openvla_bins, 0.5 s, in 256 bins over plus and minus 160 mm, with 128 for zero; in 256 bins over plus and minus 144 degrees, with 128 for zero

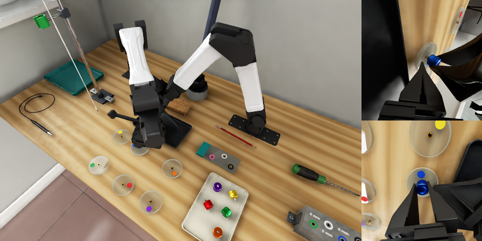R -157 82 714, -12 61 78, 19 -76 62, 24. L -132 72 741, -58 80 15, -46 -17 -87, 0. Camera 634, -1 -64 -77

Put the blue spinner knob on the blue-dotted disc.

130 126 130 127 163 169 47 128 128 128 128 128 128 0
